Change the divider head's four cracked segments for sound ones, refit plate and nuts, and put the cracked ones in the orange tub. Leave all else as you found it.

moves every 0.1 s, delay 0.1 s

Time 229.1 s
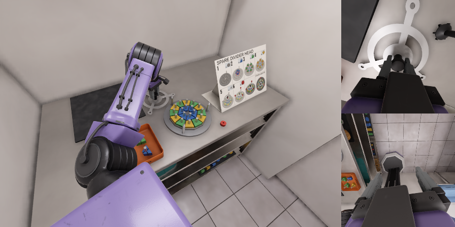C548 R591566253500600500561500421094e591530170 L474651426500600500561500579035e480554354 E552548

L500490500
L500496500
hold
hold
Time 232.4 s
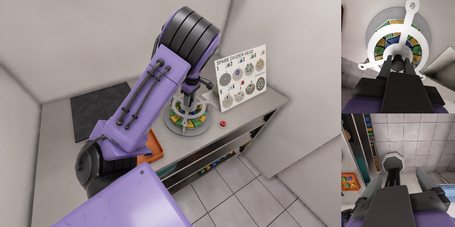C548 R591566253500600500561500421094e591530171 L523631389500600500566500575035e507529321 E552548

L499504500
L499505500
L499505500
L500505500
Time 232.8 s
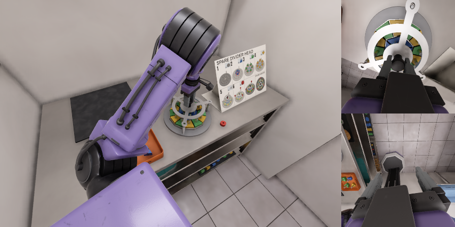C548 R591566253500600500561500421094e591530171 L523633389500600500566500575035e507530322 E552548

L500505499
L500505499
L500505499
L500505500
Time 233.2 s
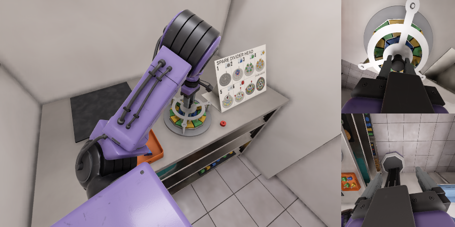C548 R591566253500600500561500421094e591530171 L523634389500600500566500575035e507531322 E552548

L500504500
L500503500
L500503500
L500503500
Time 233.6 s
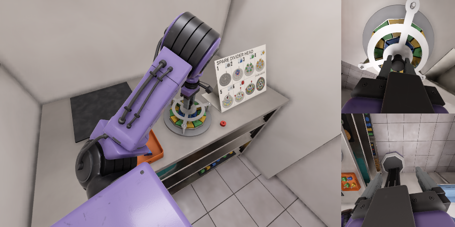C548 R591566253500600500561500421094e591530171 L523636389500600500566500575035e507531323 E552548

L499503499
L499505499
hold
L500500500
hold
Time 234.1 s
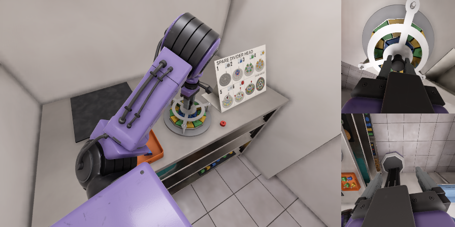C548 R591566253500600500561500421094e591530171 L523637389500600500566500575035e508532324 E552548

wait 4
L500499500
hold
hold
hold
L500500500500500500517
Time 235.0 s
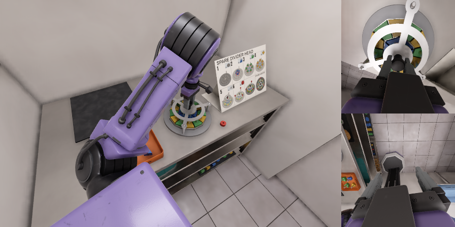C548 R591566253500600500561500421094e591530171 L523637389500600500566500575035e507532323 E552548

hold
hold
hold
L500491500
L498479499
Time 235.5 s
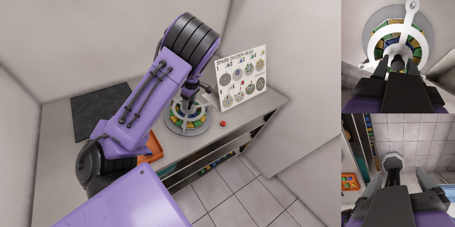C548 R591566253500600500561500421094e591530171 L523636389500600500566500575052e507531323 E552548

L493462499500499500500
L485451498500497500500
L468453496500492500500
L452463495500488500500
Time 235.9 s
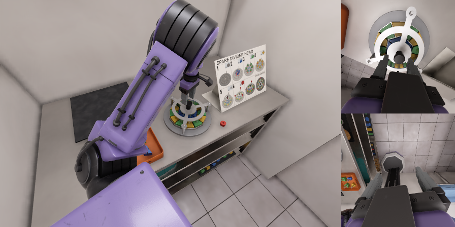C548 R591566253500600500561500421094e591530171 L519622389500600500564500577052e503524318 E552548

L438479494500485500500
L432490494499483500500
L429498494499482500500
L429500494499482501500e482491501
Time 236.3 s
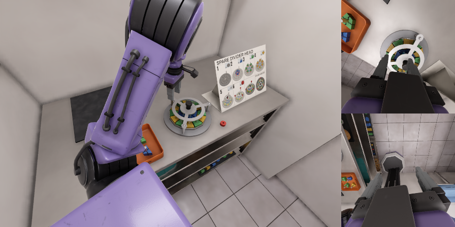C548 R591566253500600500561500421094e591530171 L497617387501600500549499587052e495518315 E552548

L429500494500482501500e483493502
L430500494500483501497
L430500494500482501500
L429501493500482501500
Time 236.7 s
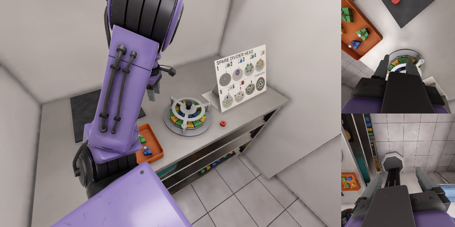C548 R591566253500600500561500421094e591530171 L477617385501600500532500595049e490516316 E552548

L428500493500482501500
L428500493500483501500
L429500494500482501500
L429502494500482501500
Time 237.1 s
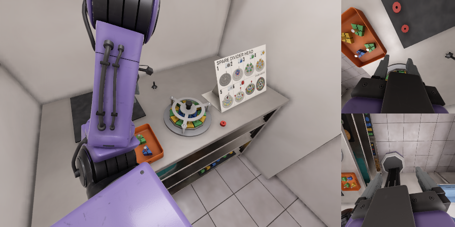C548 R591566253500600500561500421094e591530171 L450617383501600500509500600049e479514320 E552548

L431509494500483501500
L435518495500484501500
L445535496500487501500
L457549497500489501500
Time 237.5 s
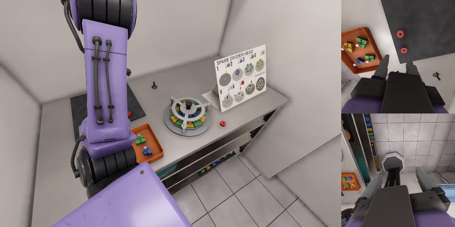C548 R591566253500600500561500421094e591530171 L428622381501600500490500600049e469517328 E552548

L471560498500493501500
L482563499
L491554499500498501500
L496541499
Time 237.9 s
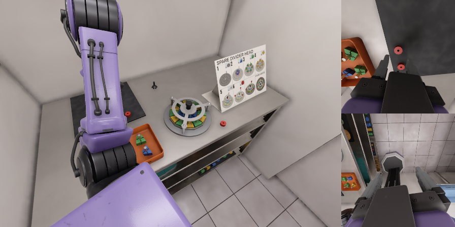C548 R591566253500600500561500421094e591530171 L421642380501600499484501599049e460526338 E552548

L498524500
hold
L500503500501500500500
hold
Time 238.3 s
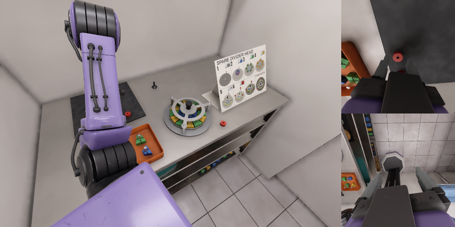C548 R591566253500600500561500421094e591530171 L420648381500600499483501599049e458529341 E552548

hold
hold
L501506501500500500497
L501513501500500500495
L501520500
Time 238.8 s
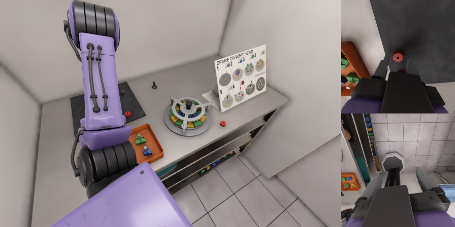C548 R591566253500600500561500421094e591530171 L420649381500600500483500599044e457530342 E552548

L500523500
L501518500
L500511500
hold
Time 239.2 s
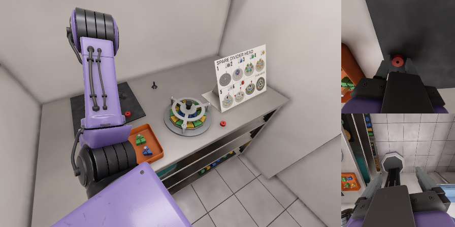C548 R591566253500600500561500421094e591530171 L420655381500600500483500599044e455534344 E552548

hold
hold
L500500500500500500460
L500500500500500500460
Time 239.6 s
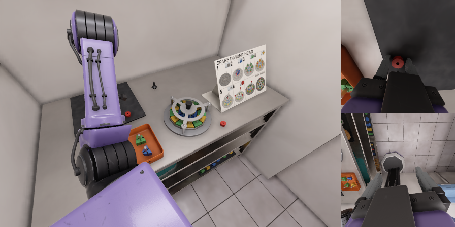C548 R591566253500600500561500421094e591530171 L420656381500600500483500599044e455534344 E552548

L500500500500500500460
L500500500500500500490
L500499500500500500490
L500496500500500500490
L500493500
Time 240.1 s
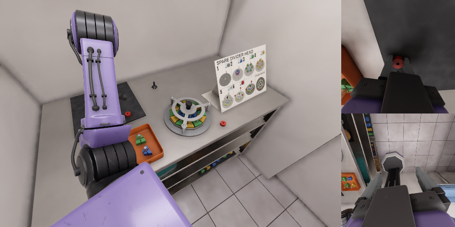C548 R591566253500600500561500421094e591530171 L420656381500600500483500599030e455534344 E552548

L500488500
L500485499
L500487499
hold
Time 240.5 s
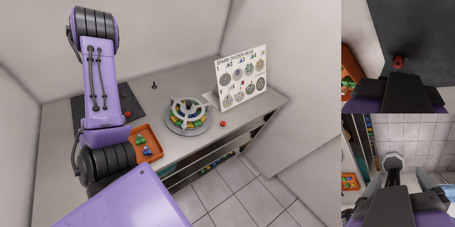C548 R591566253500600500561500421094e591530171 L420652381500600500483500599030e456532343 E552548

hold
hold
L509498498500499500500
L520496496500497500500
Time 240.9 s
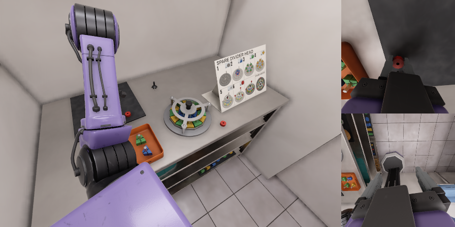C548 R591566253500600500561500421094e591530171 L421651380500600500483500599030e457531342 E552548

L537491492500494500500
L550488489500492500500
L560486487500491500500
L564485485500491500500
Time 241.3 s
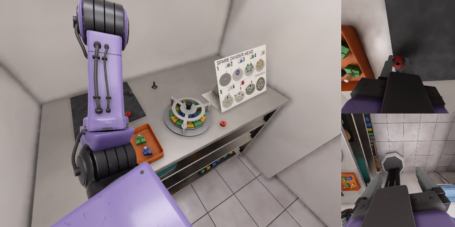C548 R591566253500600500561500421094e591530171 L435648377500600500475500597030e467526338 E552548

L565485485500490500500
L566485484499490499500
L566485485499490499500
L566485485499490499500
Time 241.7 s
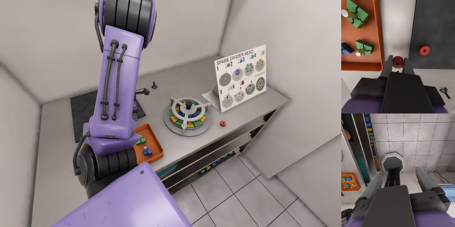C548 R591566253500600500561500421094e591530171 L457643372500600500464500593030e483521328 E552548

L566485485500490499500
L566485485500490499500
L566485485500490499500
L566485485500490499500
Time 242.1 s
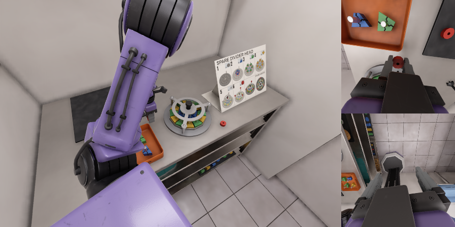C548 R591566253500600500561500421094e591530171 L479638367500600500454499589030e497519315 E552548

L567485485499490499500
L567485485499490499500
L567487485499490499500e513499468
L564491486500490499500e503496479
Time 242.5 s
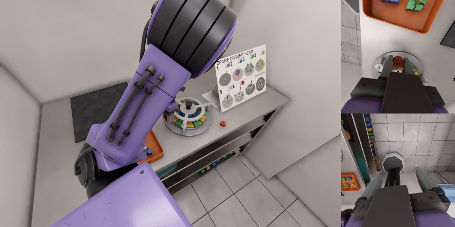C548 R591566253500600500561500421094e591530171 L501633362499600500444500583030e506520302 E552548

L551500489500492499500e497496494
L535509493500495499500e499500504
L518512497
L508509500
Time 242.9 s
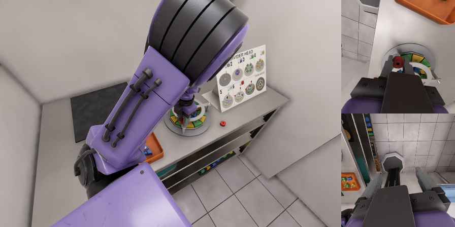C548 R591566253500600500561500421094e591530171 L515635359500600500438500578030e506519301 E552548

hold
hold
L500500499
hold
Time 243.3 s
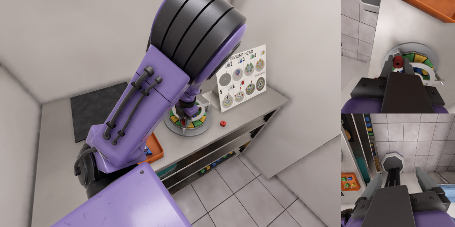C548 R591566253500600500561500421094e591530171 L515636359500600500438500578030e506520302 E552548

hold
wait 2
L499501501500499500500
L499502501
L499504501
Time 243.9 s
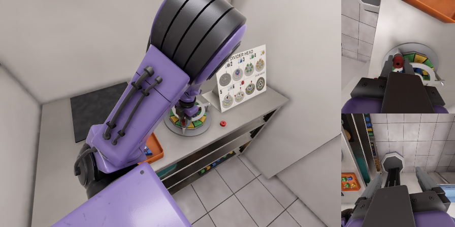C548 R591566253500600500561500421094e591530171 L515636359500600500437500578030e506520302 E552548

L500505500
L500506500
L500505500
L500505500
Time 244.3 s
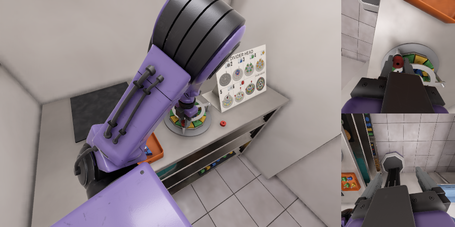C548 R591566253500600500561500421094e591530171 L515638359500600500437500578030e507521303 E552548

L500504500
L500504500
L500500500
hold
hold
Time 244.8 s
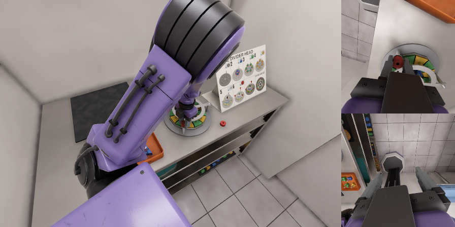C548 R591566253500600500561500421094e591530171 L515638359500600500437500578030e507521304 E552548

hold
hold
hold
L500500501500524500500
L500501501500548500500
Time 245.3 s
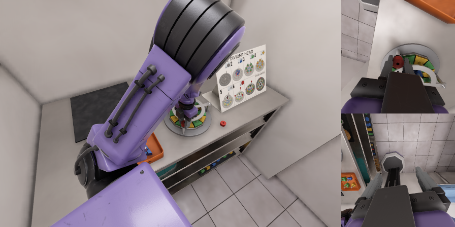C548 R591566253500600500561500421094e591530171 L515638359500600500441500581030e506521304 E552548

L500501501500567500500
L499501501500572500500
L499501501500573500500
L499501501500574500500
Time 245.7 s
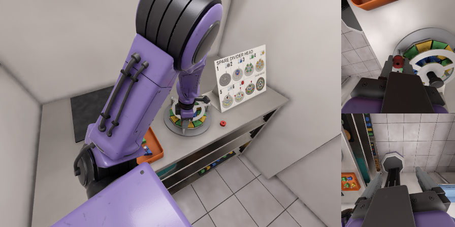C548 R591566253500600500561500421094e591530171 L515639359500600500517500599030e499518310 E552548

L499501501500574500500
L500501501500574500500
L500501501500574500500
L500501501500574500500
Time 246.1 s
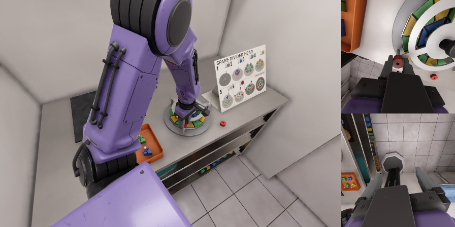C548 R591566253500600500561500421094e591530171 L515639359500600500586500551030e490516316 E552548

L500501501500574500500
L499501501500574500500e468502523
L499501501500574500500
L499501501500573500500
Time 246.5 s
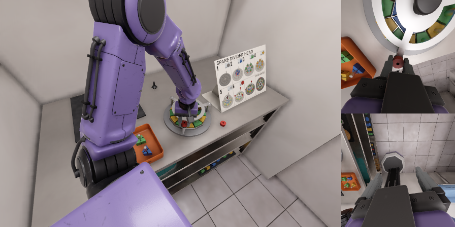C548 R591567253500600500561500421094e591530171 L515639359500600500595500468030e480516324 E552548

L500501501500573500500
L500501501500573500500
L500501501500574500500e464515524
L500501501500574500500
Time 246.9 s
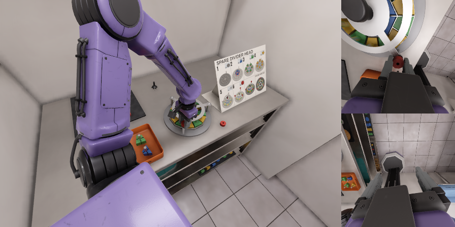C548 R591567253500600500561500421094e591530171 L515639359500600500548500412030e472518329 E552548

L500501501500574500500
L500501500500574500500
L500501500500574500500e465527523
L500501500500574500500
